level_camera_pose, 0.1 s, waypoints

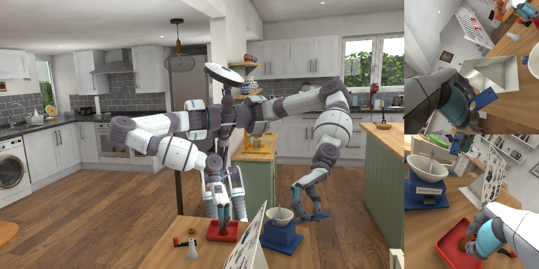R 57 631 1156, 0 100 0, 8 0 -100, 11, tips 21 41 153, 34 74 155, 9 72 154. L 337 484 897, 0 77 -63, 90 28 34, 31, tips 22 -33 153, 34 -84 154, 9 -84 154. Base. Camera 691, -1 20 98, 100 5 0
R514658539500600500508500400011t500500500i500500500m500500500 L584621474500577437590528534031t500500500i500500500m500500500 B500500500

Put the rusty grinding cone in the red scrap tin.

R514658539500600500508500400019t500495500i500505500m500505500 L584621474500577437590528534016t501483496i499509498m500507498
